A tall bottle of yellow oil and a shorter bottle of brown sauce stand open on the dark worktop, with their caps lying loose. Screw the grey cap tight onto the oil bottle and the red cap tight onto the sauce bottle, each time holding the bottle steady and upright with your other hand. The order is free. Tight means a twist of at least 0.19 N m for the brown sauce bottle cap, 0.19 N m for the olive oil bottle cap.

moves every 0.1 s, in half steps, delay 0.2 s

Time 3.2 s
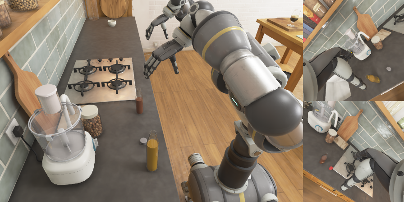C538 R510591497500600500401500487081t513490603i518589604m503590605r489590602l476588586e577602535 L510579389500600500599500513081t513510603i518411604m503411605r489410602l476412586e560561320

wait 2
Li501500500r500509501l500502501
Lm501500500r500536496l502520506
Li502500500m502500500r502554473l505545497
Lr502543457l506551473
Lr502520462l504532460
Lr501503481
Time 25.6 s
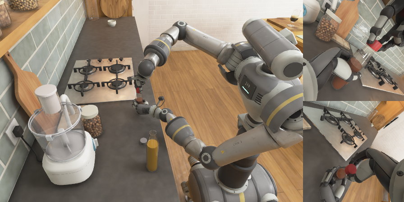C538 R486649465500600500474500597023t507518604i521553605m506555605r492534553l483533548e539583502 L485671467469516594595500532025t513483604i520446605m505446605r491463547l482465542e563665368

R500498500500536500500t517531489r500500498l500500498
R502498500500518500500t520531488r500500498l500500498
Rt521531488m501483492r500500498
Rt522531488i496488495l500501499
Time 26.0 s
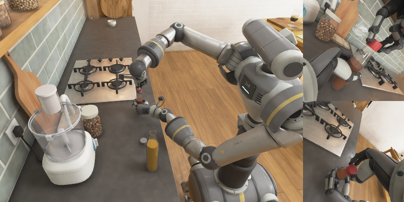C538 R486649465500600500512500599020t501520603i521550604m503554605r492533550l483533546e535584496 L485671467469516594595500531025t513484604i520447605m505446605r491463547l482465542e563665368

hold
R500498500500504500500t523532487i496487494m499482491r499501499l500501499
R500500500500510500500
R500500500500518500500
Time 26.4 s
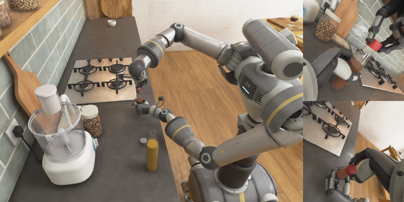C538 R486649465500600500513500599020t503520603i521551604m506554605r492533549l482534544e535584496 L485671467470516594595500531025t512484604i520447605m505446605r491463547l482465542e563665368

R500500500500528498500
R498500500500534498500
R498500500500530500500t522532486i496485494r500501499l500501499
R500500502500522500500
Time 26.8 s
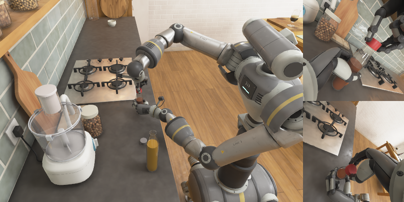C538 R486649465500600500524500597021t504519603i521551604m506554605r491534548l482534543e534584494 L485671467470516594595500531025t512484604i520447605m505446605r491463547l482465542e563665368

R500500502500514500500
Lt501478494
hold
hold
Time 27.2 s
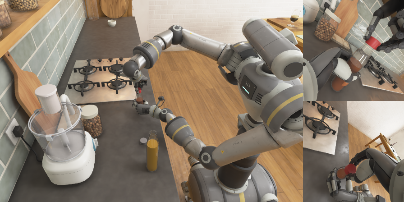C538 R486649465501600500539500592022t509518604i520552605m506553605r492535547l482535543e533586493 L485671467470516594595500531023t511482603i520447605m505446605r491462548l482465542e563665368

R500500502500512500500
R500500502500522500500e497492490
R500500500500526500500e497484484
R500500500500524500500 Lt502478494i498510496
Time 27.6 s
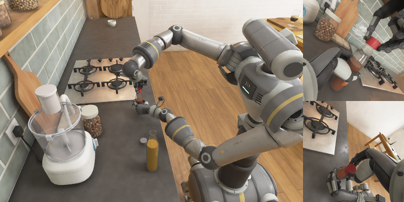C538 R486649465501600500541499591022t509518604i520553605m506553605r492535547l482535543e533586493 L485671467470516594595500531024t511482603i521446605m505446605r491463547l482465542e563665368

R500500500498516500500
hold
R500500500500504500500
hold
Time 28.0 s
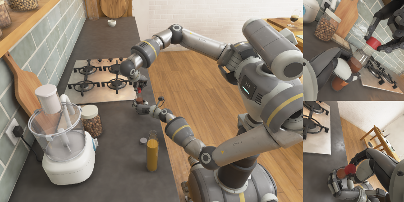C538 R486649465501600500554500584022t509518604i520553605m506553605r492535547l482535543e532584491 L485671467470516594595500531024t512483604i520447605m505446605r491463547l482465542e563665368

hold
Lt503477494i498509497
Rt513526492i498488495m499488494r500501500 Lt502482496i499507498m500505498
R500500500500498500500t505509499i499496499m499496499 Lt501494499i500502499m500502499
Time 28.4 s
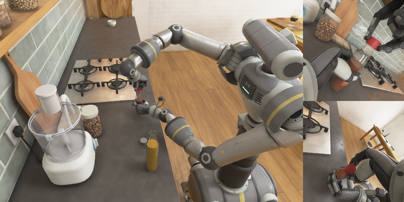C538 R486649465501600500554500584022t509518604i520553605m506553605r492535547l482535543e532584490 L485671467470516594595500531024t512483604i520447605m505447605r491463547l482465542e563665368

R500500500500490500500t500499500i500501500m500501500r500499500 Lt499500500i501500500m500499500
R500500502500480500500r500499500 Lt500501500i500499500
R500500500500472500500t501500500i500501500 Lm500499500
R500500500498470500500t501500500i500501500m500501500 Lt500500499i500499500m500499500
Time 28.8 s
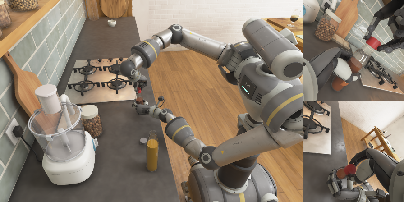C538 R486649465501600500551499586024t508516604i520553605m505553605r492535547l482535543e532584491 L485671467469516594595500531027t512485604i520446605m505446605r491463547l482465542e563665368

R500500500500474500500t501498500i500503500m500503500 Lt500502500i500497500m500497500
R500498500500484500500t502495500i499508500m500509500r500500502l500499502 Lt500506500i500491500m500492500r500500501l500501502
R500496500500492500500t503494500i500510500m500511500r500499505l500498505e504490502 Lt500509500i500488500m500488500r500503503l501502503
R500486500t503493500i500511500m500512500l500499503e504486500 L500500498t501509500i500487500m500486500r500501503l500501503e493496493
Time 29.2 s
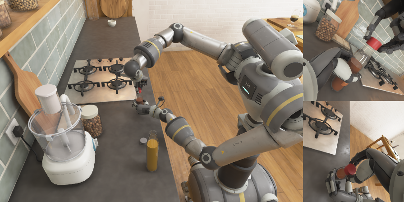C538 R486649465501600500532500595028t508515604i520556605m506555605r492535547l482535543e534583493 L485671467469515594595500532030t512486603i520444605m505444605r491463547l482465542e564665368

R500476498500498500500t502493500i500511500m500511500 L501498494t501509501i500487500m500487500r500502505l500501505e489492485
R499468494500496500500t501491500i500511500m500511500r500500502l500500501 L506496481t500510501i499488500m500488500r500500503l500501504e489492469
R499462488500490500500t501492500i500510500m500510500 L513496467t500510500i499488500m500489500r500500503
R501466470500474500500i500507500r500500502 L522494450500496500500t500510499i500490500m500489500r500500502l501500502
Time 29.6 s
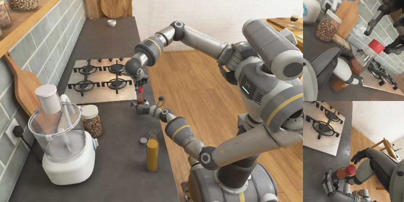C538 R486646465501600500528500596049t512507604i520569605m506569605r492534552l482534546e534581493 L485671466468515594595500532056t513497604i521429605m505428605r492465551l482466546e562665367

R504474449500454500500r500500502l500500501 L528492435500488500500t500507499i500493500m500491500
R504484427500434500500l500500501 L541492422500470500500i500496500m500494500r500500501
R504494413500420500500l500500501e496480476 L557492413500452500500t500501500i500498500r500500501e574552473
R506498405500412500500r500500501l501500502e496480476 L568494408500434502500e590558500
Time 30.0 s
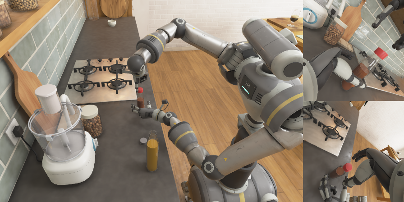C538 R486639458501600500508500600067t513500604i520579605m506579605r492534554l482533547e535577491 L489669456465516592593500536081t512509604i520414605m505415605r492466554l482467550e565667356

R506500405498410500500e496486480 L574494401500422502500i500499500r500501501e597556526
R508512411498408500500e497496490 L578496403500416500500e592546544
R507524421498408500500e498506498 L578494401500414500500t500499500e581532551
R508540433500410500500e497518510 L574494401502418502500e566522544
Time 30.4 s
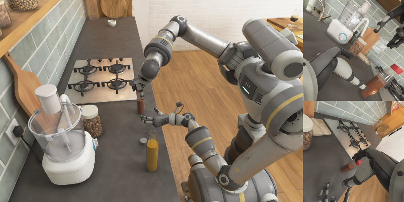C538 R487638438501600500447500585067t513499604i520579605m506579605r492534555l482533549e534573486 L502668435428516567568501573081t512510603i520412605m505412605r492466555l482467550e583679354

R511554443500410500500e498528518 L566492400502428502500e551514530
R512564451498410500500e498534526 L549486393500446500500e538510495
R512568455498410500500e498540526 L534478387500468500500e530508455
R512570457498410500500e498542522 L522472380500490500500e527502415
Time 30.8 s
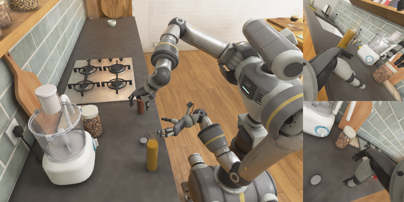C538 R489646423500600501405500532067t513499604i520579605m506579605r492534555l482533550e533576487 L516667411403515517517500599081t512509603i520413605m505412605r492466556l482467550e598684362

R512570459500412500500e495540512 L509468379500506500500e535494397
R509566465500426500500e492534503 L503470393500512500500
R508562473498442500500e492528497 L502474413500512500500
R503552484498462498500e491526493 L499482442
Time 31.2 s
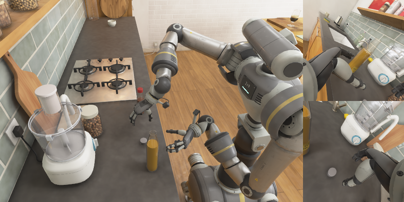C538 R492661413500600501406500465067t513499604i520579605m506579605r492534555l482533550e532584491 L521661385401516506506500600081t512509603i520413605m505412605r492466556l482467550e605684345

R501538492500480498500e493522493 L495490468500504500500
R502528498e493518493 L495498488
R500516500e498512500
R500508500e498508500
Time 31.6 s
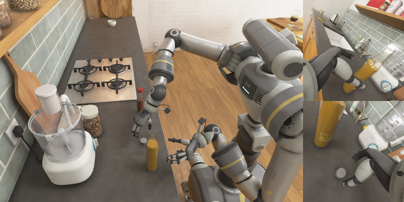C538 R493672409501600500422501438067t513499604i520579605m506579605r492534555l482533550e531590490 L521657372402516512513500599081t512509603i520413605m505412605r492466556l482467550e608681331

hold
hold
hold
hold
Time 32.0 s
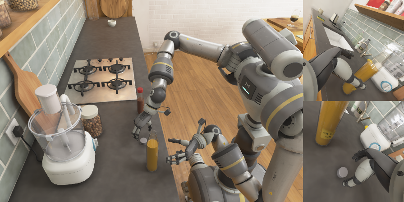C538 R493674409501600500422501438067t513499604i520579605m506579605r492534555l482533550e530592489 L521657372402516513513500599081t512509603i520413605m505412605r492466556l482467550e608681331

R500508500498500502500t500504500i500498500m499498500 L490504501t500494501i500501500m500501500
R500514500t500507500i500495500m499495500 L476506502498500500500t500491501i500504500m500504500
R500524500t500507500i500495500m500495500 L462508503i500503500
R500532500t500507500i500495500m500495500 L456508504t500494500m500505500
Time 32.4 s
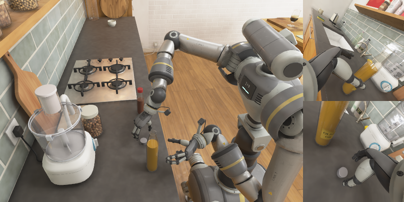C538 R493675409500600500422500438066t513500604i520579605m506579605r492534555l482533550e530592490 L520657372402516513513500599081t512508604i520414605m505412605r492466556l482467550e607681331

R500536500t500506500i500495500m500495500 L454508504t500495500i500498499m500505500
R500536500t500505500i500495500m500495500 L454508504t500494500i500497498m500505500
R500532500t500505500i500495500m500495500e497518494 L460508505t500493500i500493498m500505500
R500526498t500504500i500495500m500495500 L468506505t500494500i501492498m500505500
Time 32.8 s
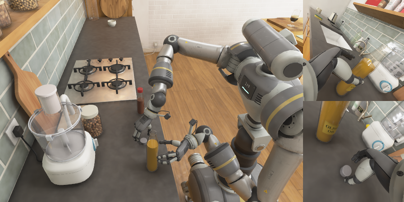C538 R493681409500600500422500438051t513509604i520572605m505572605r492534555l482533550e529597490 L511659372402516512513501599067t513498604i520420607m505418605r492466556l482467550e602681334

R500514498t500504500i500495500m500495500 L478504502t500495500m500505500
R500510500t500503500i500495500m500495500 L486502501t500495500m500505500
Rt500503500i500495500m500495500 L492500501m500505500
Rt500503500i500495500m500495500 Lt500501500m500505500
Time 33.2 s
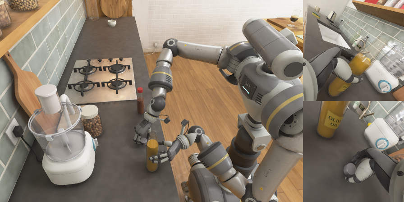C538 R493687409500600499422499438040t513514604i520566605m505566605r492534555l482533550e529601488 L504660373402516512513501599060t513492604i520414605m505424605r492466556l482467550e598680336

Rt500503500i500495500m500495500 Lm500505500
R500500500t500499500i500497500m500495500 Lm500505500
Ri500499500m501500500 Lm500505500
Rt500508499i500497499m500498499r500500499 Lm500505500
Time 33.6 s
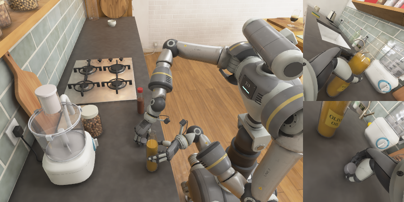C538 R493687409500600499422499438032t513516604i520561605m505560605r492534555l482533550e529601488 L503660373402516512513501599057t512491604i520413605m505430605r492466555l482467550e597680336

R500490500t501516497i499494498m500496498r500500498l500500498 Lt500499500m500501500
R502478500500498500500t502519496i499492498m499492497r500500497 Lt500492500i499504501m500503499r500500499l500500499
R504452496500492500500i499492498 Lt501485499i499507502m500506498r500500497l500500498
R503430490500482500500t501517496i499491498m500491497r500500498l500500498e507454509 Lt501482497i499509502m500509497
